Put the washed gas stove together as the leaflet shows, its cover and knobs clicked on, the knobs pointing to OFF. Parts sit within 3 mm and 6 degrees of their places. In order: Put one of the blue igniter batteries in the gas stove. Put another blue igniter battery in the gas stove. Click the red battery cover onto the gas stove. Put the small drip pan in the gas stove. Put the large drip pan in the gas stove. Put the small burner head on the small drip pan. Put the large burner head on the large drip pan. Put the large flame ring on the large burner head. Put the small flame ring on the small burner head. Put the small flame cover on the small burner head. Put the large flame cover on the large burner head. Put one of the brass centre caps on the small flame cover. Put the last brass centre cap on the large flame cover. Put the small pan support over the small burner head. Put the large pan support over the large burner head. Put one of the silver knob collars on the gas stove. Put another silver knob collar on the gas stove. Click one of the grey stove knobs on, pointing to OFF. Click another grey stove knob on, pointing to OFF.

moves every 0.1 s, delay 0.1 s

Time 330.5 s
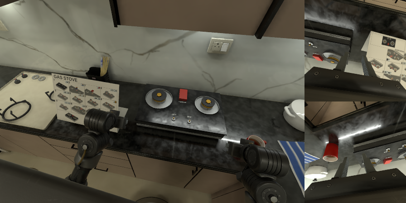C550 R590648310514584553403500525041e575646219 L462647342513584553403501523041e428645259

R501500489 L490503490
R500500496
R500500500500500499500
hold
L500500500
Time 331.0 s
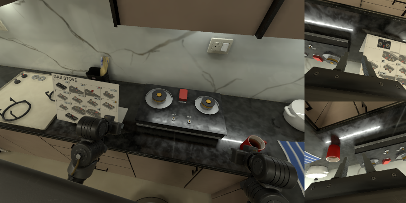C550 R590647305514583554403500524041e573646212 L459648338513583554403500524041e426645249

hold
B500500497
B500500491
L500500500 B500500483
B500500475
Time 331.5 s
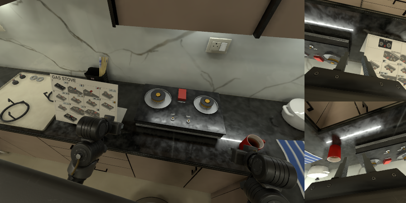C550 R590647305514583554403500524041e573646213 L459648338513583554403500524041e426645249

R501500499 B500500468
R501500499 L501500500 B500500462
L501500500 B500500456
B500500450
L501500500500501500500 B500500444
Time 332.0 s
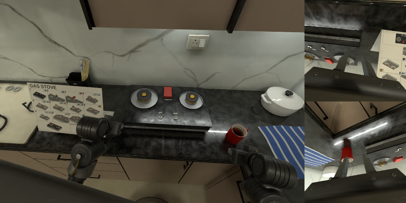C550 R590647305514583554403500524041e573646214 L459648338513583554403500524041e426645248

R501500499 B500500438
B500500433
B500500429
B500500426
B500500422
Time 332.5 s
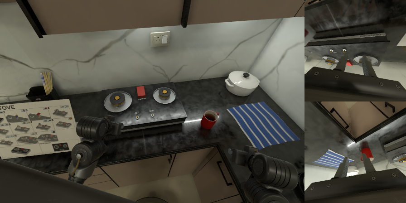C550 R590647305514583554403500524041e573646212 L459648338514583554403500524041e426645250

B500500419
L501499500 B500500416
B500500413
R500500499500501500500 B500500412
B500500413
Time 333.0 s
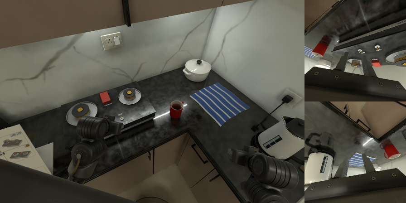C550 R590647305514583554403500525041e573646212 L459648338514583554403500525041e426645250

R500500500500500500500 B500500412
B500500412
B500500414
B500500415
B500500417
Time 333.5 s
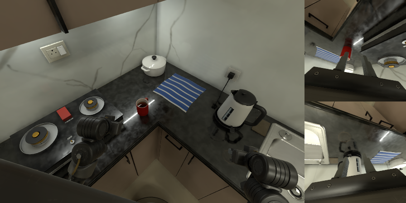C550 R590648305514583554403500525041e573646212 L459648338514583554403500524041e426645250

B500500421
B500500424
B500500427
B500500433
L499500500 B500500438
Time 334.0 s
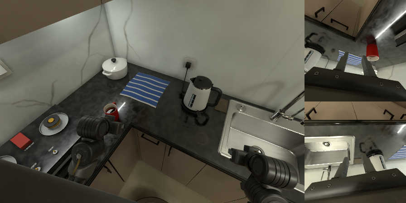C550 R590648305514583554403500525041e573646212 L459648338514583554403500524041e426645250

B500500443
B500500448
B500500454
B500500461
R499500501 B500500468
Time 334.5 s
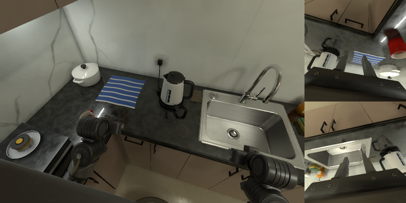C550 R590648305514583554403500525041e573646212 L459648338514583554403500524041e426645250

L499500499 B500500474
B500500482
L499500500 B500500489
L499500500
hold
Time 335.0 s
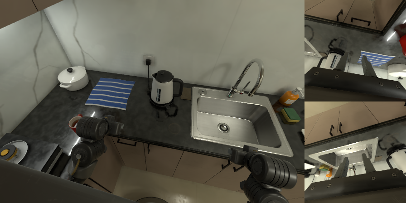C550 R590648305514583554403500525041e573646213 L459648338514583554403500525041e426645250

L499500500500499500500
hold
hold
hold
B499500500
B496500500
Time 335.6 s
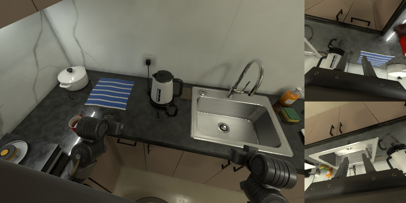C550 R590648305514583554403500525041e573646212 L458648338513583554403500524041e426645249

B492500500
B488500500
B483500500
B479500500
B475500500
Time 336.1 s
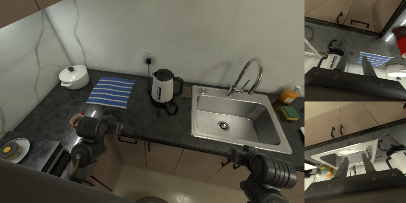C550 R590648305514583554403500525041e573646211 L458648338513583554403500524041e426645248

B471500500
B467500500
B464500500
B460500500
B456500501
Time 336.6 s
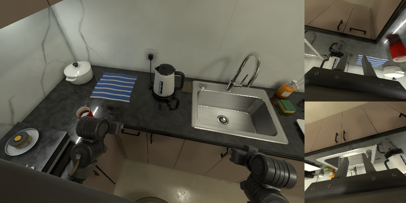C550 R590648305514583554403500525041e573646212 L458648338513583554403500524041e426645249

B453500501
B450500501
B446500500
B443500500
B441500500
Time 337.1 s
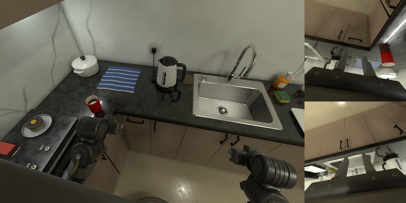C550 R590648305514583554403500525041e572646209 L458648338513583554403500524041e425645246

B437500501
B435500501
B433500501
B431500500
B428500500
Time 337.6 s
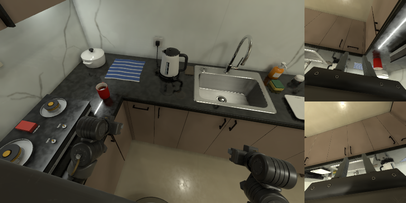C550 R590648305514583554403500525041e572646209 L459648338513583554403500524041e425645246

B427500500
B426500501
B425500501
B422500501
B422500501
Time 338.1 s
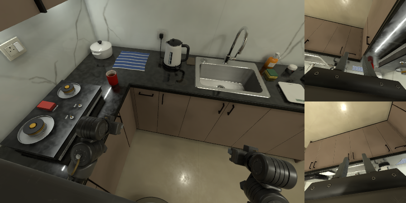C550 R590648305514583554403500525041e572646208 L458648338513583554403500524041e425645245

B422500501
B422500500
B421500500
B421500501
B421500501
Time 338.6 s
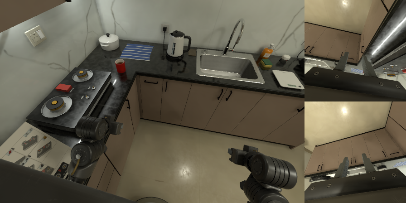C550 R590648305514583554403500525041e573646212 L458648338513583554403500524041e426645249

B421500501
B423500500
B423500501
B425500500
B426500501
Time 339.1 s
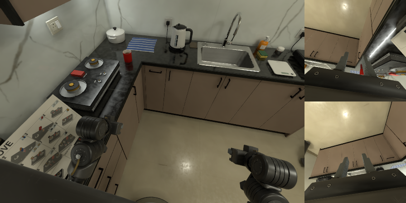C550 R590648305514583554403500525041e572646209 L459648338513583554403500524041e425645246

B427500500
B429500501
B432500501
B433500501
B436500500
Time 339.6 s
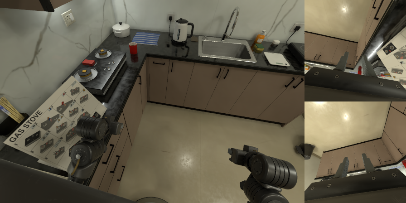C550 R590648305514583554403500525041e573646213 L459648338513583554403500524041e426645250

B439500500
B441500500
B444500501
B447500501
B451500501
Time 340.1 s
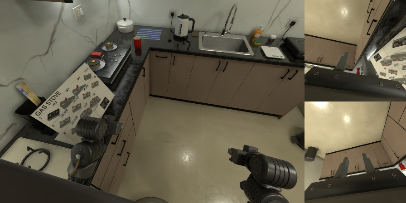C550 R590648305514583554403500525041e573646210 L459648338513583554403500524041e425645247

B454500500
B456500500
B461500500
B464500500
B468500500
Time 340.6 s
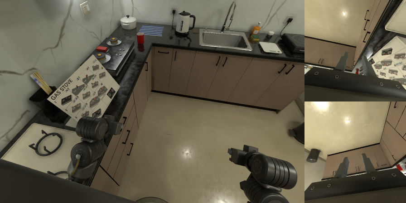C550 R590647306514583554403500525041e573646211 L459648338513583554403500524041e426645248

B472500500
B476500500
B480500500
B484500500
B489500500
